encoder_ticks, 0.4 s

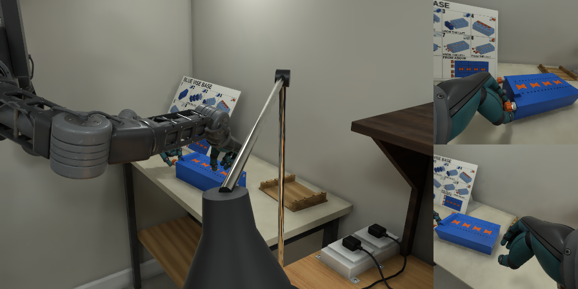R joints 72 54 -81 91 89 -43 19, 610 -184 144, -14 35 -93, 93 36 0, 20, tips 15 29 124, 24 64 125, 6 64 125, -10 40 66. L joints 1 18 -21 114 8 -56 67, 538 110 53, 27 -58 -77, -91 -41 -1, 15, tips 15 -26 124, 15 -68 125, 7 -43 74, -10 -40 66. Torso joints 428. Base. Camera 271 -1178 595, 29 89 -34, 95 -31 0
2867,2658,1124,3087,3066,1558,2262,20,15,29,124,24,64,125,6,64,125,-10,40,66,2061,2255,1813,3351,2135,1407,2805,15,15,-26,124,15,-68,125,7,-43,74,-10,-40,66,428,0,0,2048

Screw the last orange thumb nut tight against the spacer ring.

2867,2657,1124,3086,3067,1557,2261,21,15,29,124,24,64,125,6,64,125,-10,40,66,2109,2256,1826,3326,2247,1307,2807,8,15,-31,124,16,-63,125,7,-43,74,-10,-40,65,428,0,0,2048
